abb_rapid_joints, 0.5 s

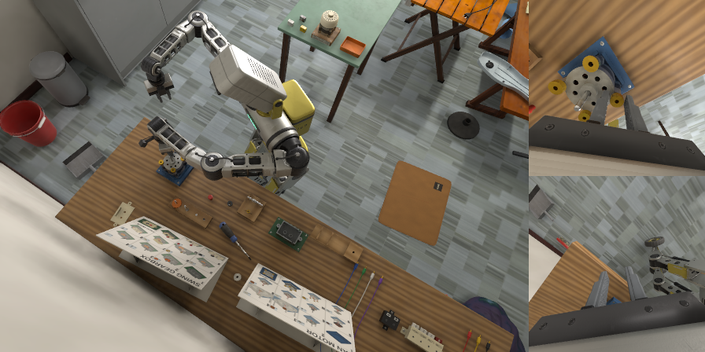R joints 131 82 -126 114 -84 92 125, 358 -386 162, 0 0 -100, -100 7 0, 30. L joints 89 -21 -95 49 -87 86 -127, 439 -164 98, 0 0 -100, -28 -96 0, 28. Torso joints 429. Base. Camera 407 579 1394, -20 -31 -93, -88 48 3
T_ROB_R: MoveAbsJ [130.7,82.3,-126.3,114.4,-83.7,91.5,124.6], vmax, fine, tool0;
T_ROB_R: g_MoveTo 30.0;
T_ROB_L: MoveAbsJ [89.2,-20.8,-95.2,49.1,-87.4,86.0,-126.7], vmax, fine, tool0;
T_ROB_L: g_MoveTo 27.6;
Set_torso [429.0];
Set_base [0.0,0.0,0.0];

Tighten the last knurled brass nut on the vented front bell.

T_ROB_L: MoveAbsJ [89.6,-20.7,-95.8,49.1,-86.4,85.6,-58.3], vmax, fine, tool0;
